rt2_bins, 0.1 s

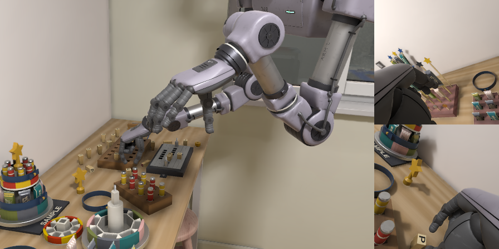R 425 -286 72, 5 -1 -100, 94 -34 5, 9, tips 15 29 124, 22 64 125, 5 43 74, -11 40 66, -27 38 59. L 440 260 394, 17 0 -99, -99 0 -17, 96, tips 15 12 123, 26 -105 124, 5 -106 125, -16 -106 122, -40 -102 103. Base. Camera 663 859 620, -34 -88 -33, -94 35 5

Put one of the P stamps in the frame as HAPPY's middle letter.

0 128 128 126 128 128 129 229 128 128 128 128 128 128 128 128 128 128 128 128 128 128 128 128 128 128 128 128 128 0 128 128 128 128 128 128 128 128 128 128 128 128 128 128 128 128 128 128
